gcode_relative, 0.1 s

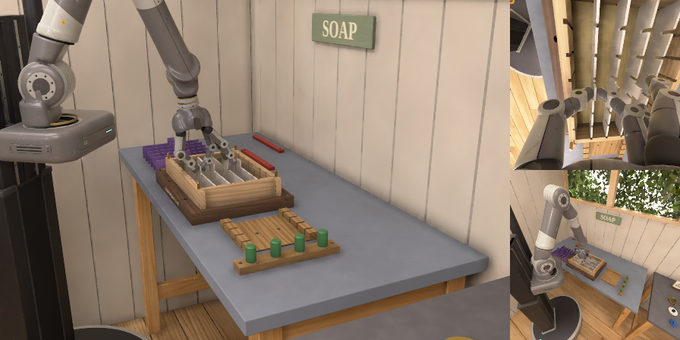R 388 197 102, 9 7 -99, 80 59 12, 0, tips 0 -13 175, 30 94 176, 0 10 178, -30 95 176. Base. Camera 886 -1234 575, -21 93 -31, 98 22 -2

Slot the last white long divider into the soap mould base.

G91 G1 X-0.1 Y0.0 Z1.1 A0.0 B0.0 C0.0 S5.4
M100 (thumb) 0.0 -2.4 0.1
M100 (middle) 0.0 1.9 0.2
